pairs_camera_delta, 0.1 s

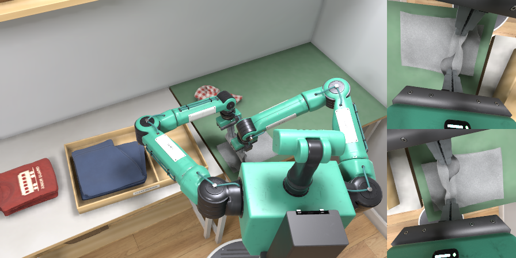R 223 94 1622, 4 45 89, 89 -43 18, 2. L 181 23 1683, 20 70 69, -89 42 -18, 2. Base. Camera 2166, 3 -64 -76

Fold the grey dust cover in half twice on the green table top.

R: position x=-8 y=+16 z=+12 rotation rx=+0.8 ry=+1.4 rz=-1.2 grip=-2 | L: position x=-9 y=+16 z=+12 rotation rx=+1.1 ry=+1.5 rz=-1.2 grip=-2 | base forward=+0 left=+0 turn_left=+0.0
